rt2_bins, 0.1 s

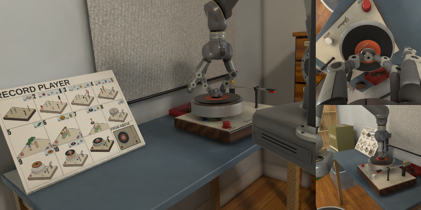R 520 64 165, 2 5 -100, 34 94 5, 27, tips 0 -25 175, 30 102 174, 0 26 179, -30 99 175. Base. Camera -485 604 390, 93 -28 -24, -31 -95 -9

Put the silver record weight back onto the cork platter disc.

0 128 128 129 128 128 128 193 128 126 128 128 132 125 128 128 128 128 133 125 128 128 128
